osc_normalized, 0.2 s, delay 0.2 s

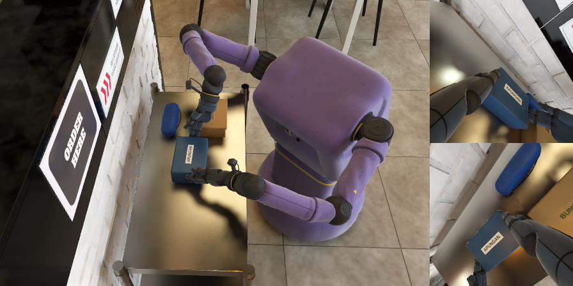R 639 -149 916, 76 57 -31, -9 -38 -92, 25, tips 52 88 63, 26 129 85, 7 129 85. L 665 -54 882, -51 -85 -17, -78 36 51, 25, tips 51 -88 63, 26 -129 85, 7 -129 85. Camera 1171 526 1898, -43 -47 -77, -73 68 -1

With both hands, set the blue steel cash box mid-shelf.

[-0.030, -0.024, 0.000, 0.000, 0.000, 0.000, 0.78, 0.000, 0.000, 0.000, 0.000, 0.000, 0.000, 0.000, 0.001, -0.006, 0.035, 0.042, -0.005, 0.000, 0.000, 0.000, 0.80, 0.000, 0.000, 0.000, 0.000, 0.000, 0.000, 0.000, -0.008, -0.007]
